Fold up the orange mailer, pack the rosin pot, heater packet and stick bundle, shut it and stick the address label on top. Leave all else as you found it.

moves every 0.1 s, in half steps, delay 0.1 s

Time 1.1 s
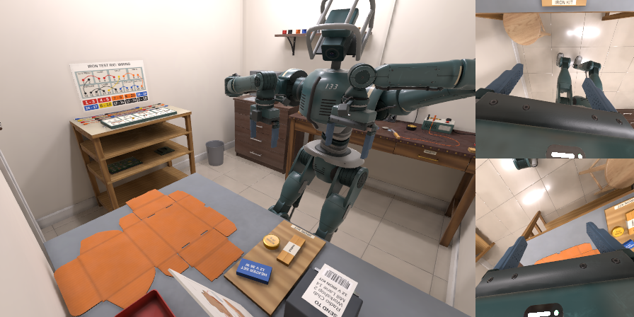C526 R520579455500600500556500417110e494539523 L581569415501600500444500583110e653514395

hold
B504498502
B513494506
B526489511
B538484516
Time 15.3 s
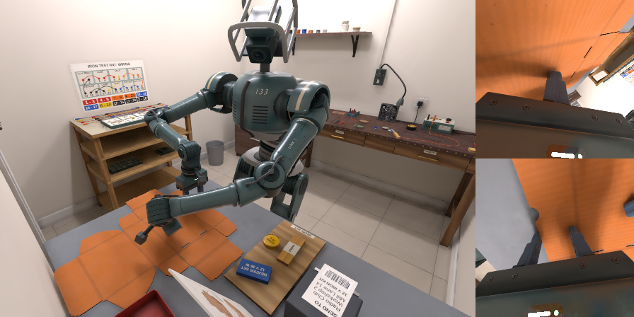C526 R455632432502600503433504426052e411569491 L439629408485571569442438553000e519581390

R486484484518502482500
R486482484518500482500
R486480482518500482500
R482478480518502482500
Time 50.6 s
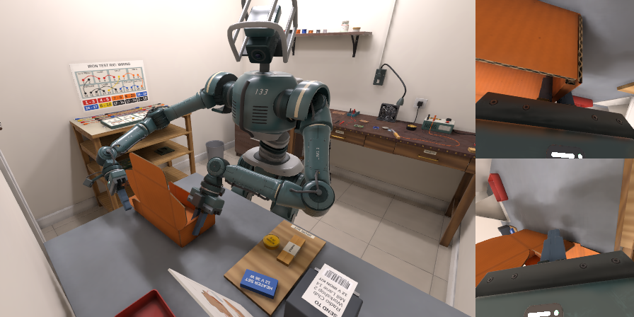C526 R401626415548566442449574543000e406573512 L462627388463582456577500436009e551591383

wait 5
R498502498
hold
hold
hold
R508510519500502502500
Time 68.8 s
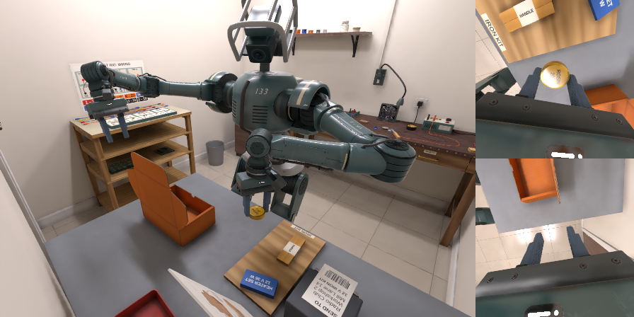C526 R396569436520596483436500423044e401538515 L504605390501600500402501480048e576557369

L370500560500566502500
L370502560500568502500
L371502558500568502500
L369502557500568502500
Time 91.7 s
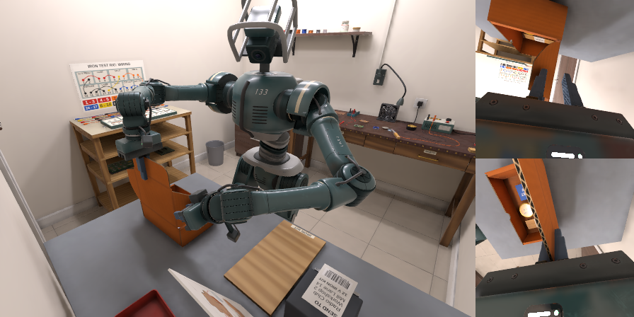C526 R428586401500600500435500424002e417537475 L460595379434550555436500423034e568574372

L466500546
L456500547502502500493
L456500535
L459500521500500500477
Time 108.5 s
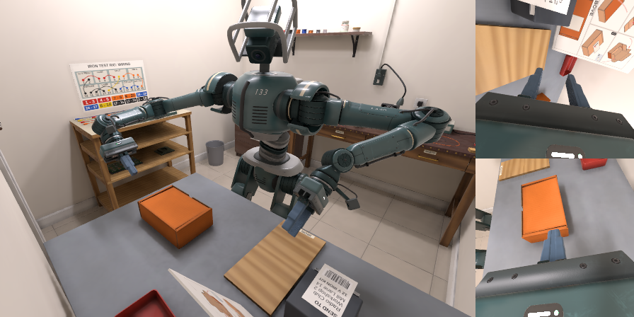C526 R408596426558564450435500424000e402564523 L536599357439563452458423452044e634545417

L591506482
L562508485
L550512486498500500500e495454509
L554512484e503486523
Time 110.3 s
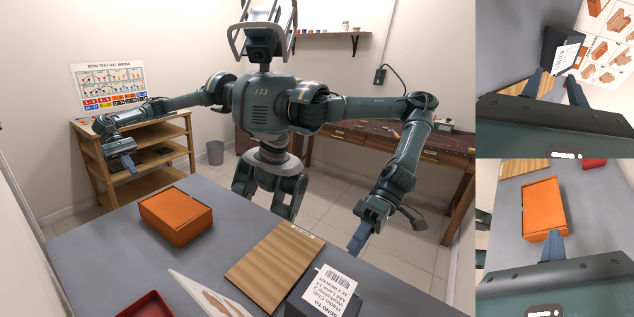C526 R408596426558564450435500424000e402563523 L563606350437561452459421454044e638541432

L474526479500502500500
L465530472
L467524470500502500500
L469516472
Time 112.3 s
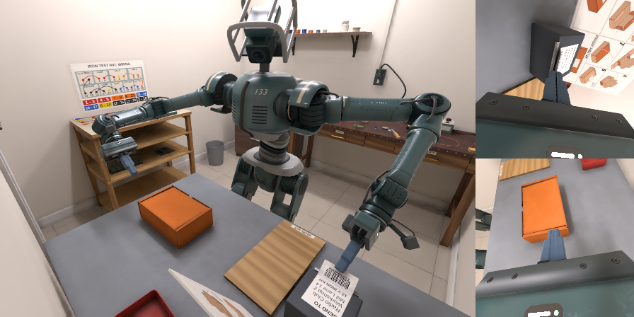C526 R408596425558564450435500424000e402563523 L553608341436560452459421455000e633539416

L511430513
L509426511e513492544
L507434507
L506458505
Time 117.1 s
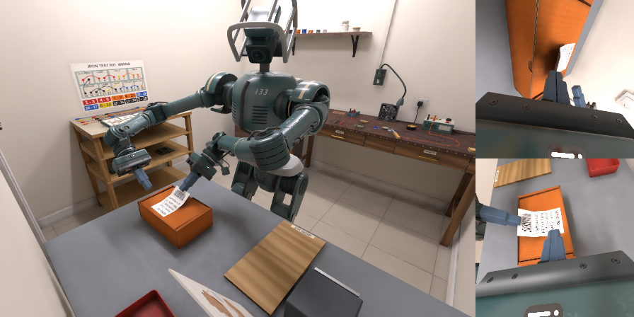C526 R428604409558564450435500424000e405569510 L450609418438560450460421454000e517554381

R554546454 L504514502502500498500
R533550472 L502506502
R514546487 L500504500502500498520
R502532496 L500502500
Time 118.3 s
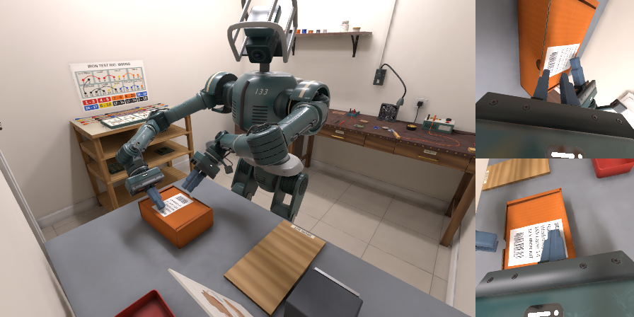C526 R436614402558563449435499424000e408574504 L454606420441566453457425450021e517549381

L528450451533498476500
R503502506 L535454422539496478500
R510484515 L544460398541496481500
R521478527 L550466385536496484500
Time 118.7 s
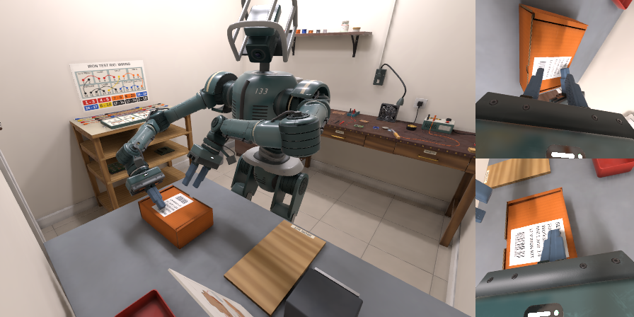C526 R437614403558564450435500424000e408573505 L461597406454584472448448432040e540540370

R534484538 L556464384532498486500
R528508535 L559462390528500487500
R514526520 L563460391523502489500
R504528504 L555466406517504492500
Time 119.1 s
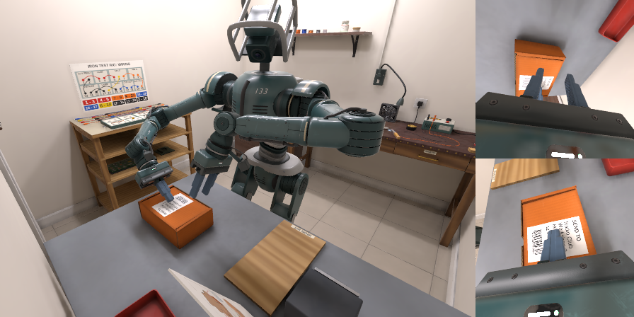C526 R442614409558564450435500424000e406573511 L474589383462592491444469423040e567538367

L545472427513504493500
R503498506 L529484455509502495500
R509482513 L512494479
R521476525
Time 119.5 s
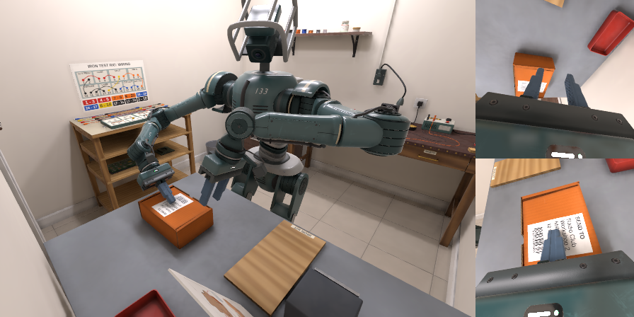C526 R443614410558564450435500424000e406573512 L480585372465594498442477422040e575539368

R534484538
R530508536
R516528518
R504528504
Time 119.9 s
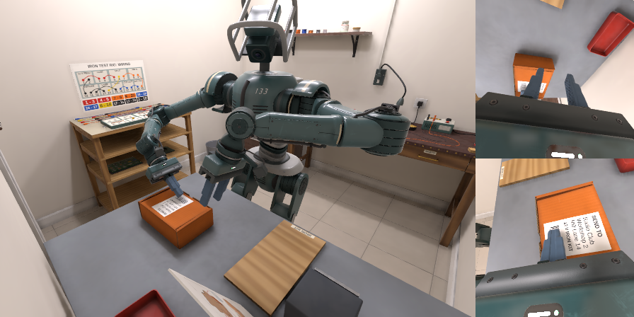C526 R448614417558564450434500424000e406573518 L480585372465594498442476422040e575538368

hold
hold
R498482500
R496458502502500502540
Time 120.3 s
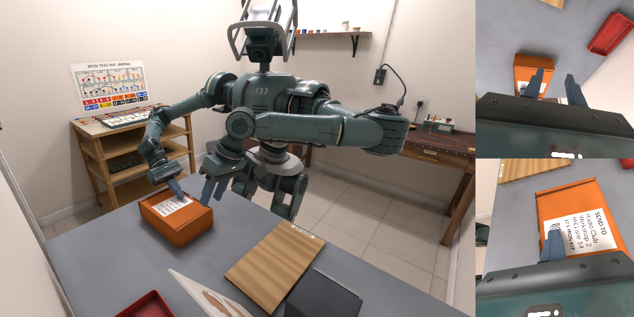C526 R448614417558564450435500424000e406573518 L480585372465594498442476422040e575538368

R477438511503502508500
R454438529508504517500
R424444544511506525500
R407452552512506532500
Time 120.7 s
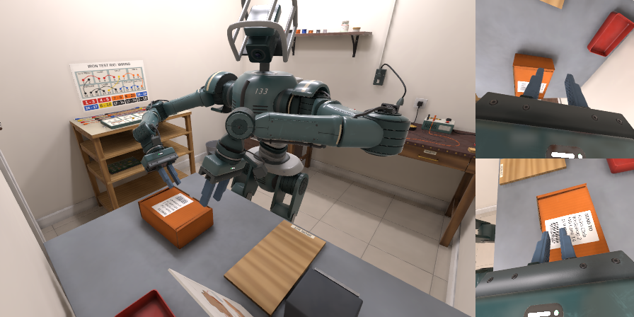C526 R439602422549572452433496426027e402564522 L480585372465594498442476422040e575538368

R397454557514508534500
R397454559514508534500
R399454559514508534500
R405458555514508532500e499452530
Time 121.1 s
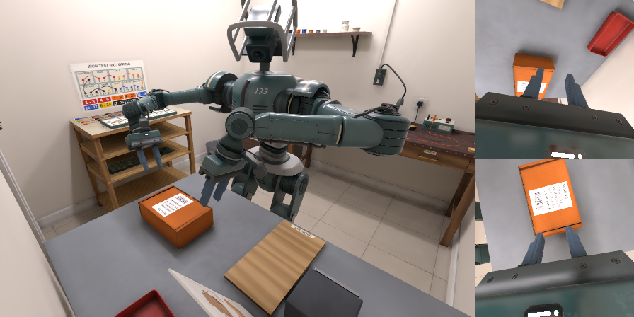C526 R418592434527586457431486429040e401553532 L480585372465594498442476422040e575538368

R418464545513506528500e499462524 Le500500500
R440472533510504521500
R468484518505502513500 L498498500
hold
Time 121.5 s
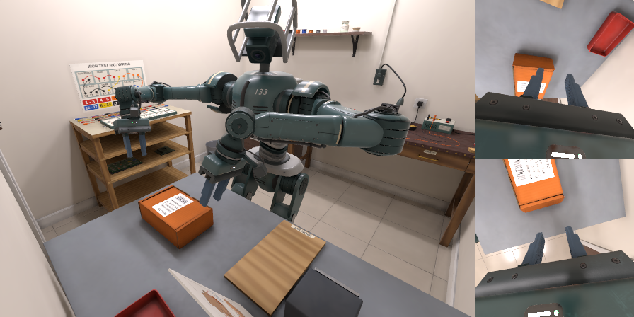C526 R405586441512592462431480431040e401548536 L480585372465594498442476422040e575538368

hold
hold
hold
hold
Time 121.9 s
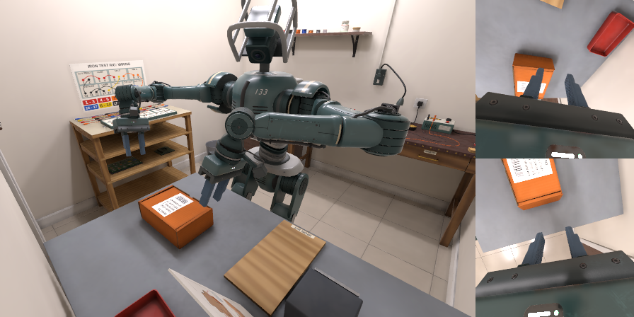C526 R405586441511592462431480431040e401548536 L480585372465594498442476422040e575538368

R500502500
hold
hold
hold
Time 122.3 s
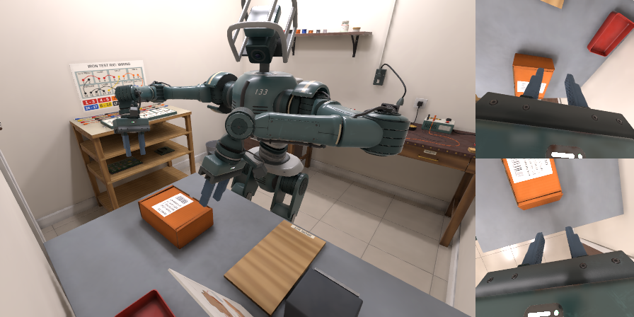C526 R405586441512592462431480431040e401548536 L480585372465594498442476422040e575538368

done
